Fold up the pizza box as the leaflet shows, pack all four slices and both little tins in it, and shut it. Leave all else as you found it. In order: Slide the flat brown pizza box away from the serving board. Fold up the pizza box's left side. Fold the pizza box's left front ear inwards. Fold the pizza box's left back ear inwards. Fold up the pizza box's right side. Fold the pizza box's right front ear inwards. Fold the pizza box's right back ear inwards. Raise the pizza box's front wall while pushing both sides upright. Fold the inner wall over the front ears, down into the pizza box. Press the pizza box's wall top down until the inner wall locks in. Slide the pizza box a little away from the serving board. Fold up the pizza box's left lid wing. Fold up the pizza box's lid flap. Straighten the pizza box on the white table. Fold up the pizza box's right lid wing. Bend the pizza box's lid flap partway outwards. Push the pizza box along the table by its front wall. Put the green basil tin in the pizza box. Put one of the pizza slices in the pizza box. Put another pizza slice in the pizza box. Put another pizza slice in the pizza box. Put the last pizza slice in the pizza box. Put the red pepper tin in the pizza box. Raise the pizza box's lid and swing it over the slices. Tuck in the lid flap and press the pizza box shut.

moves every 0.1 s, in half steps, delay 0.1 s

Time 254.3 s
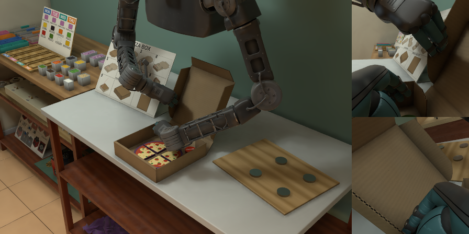C529 R498698647538564567579516441000t516535625i521549625m504549624r487548621e443657714 L496723617528574561567530432091t497507621i521401625m504402625r487401622e575655568

L496436450492500506500t518498504
L514460458482500512500t515497504
L526478464474500516500t510498502
L532486464470500518500
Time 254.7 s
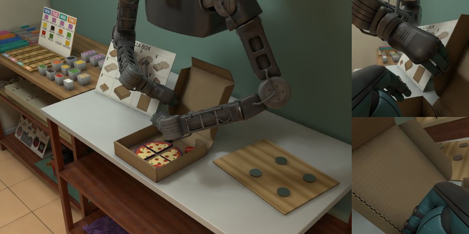C529 R498698647537564567579516441000t516535624i521549625m504549624r487548621e443656715 L495710608524579556565530430089t510506624i521401625m504402625r487401622e580649561

L532490464468500518500
L536490464468502518500
R500500500 L536490462468502520500
L538490458468502520500
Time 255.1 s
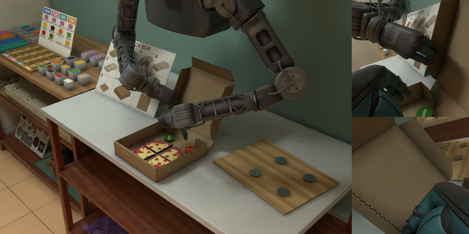C529 R498698647537564567579516441000t516535624i521549625m504549624r487548621e443656715 L502707599512593536562521424089t514505624i521401625m504402625r487401622e592639556

L540492456470500520500
Rt501515495 L542492456470500520500
L546492458470502520500
L552492456470502520500
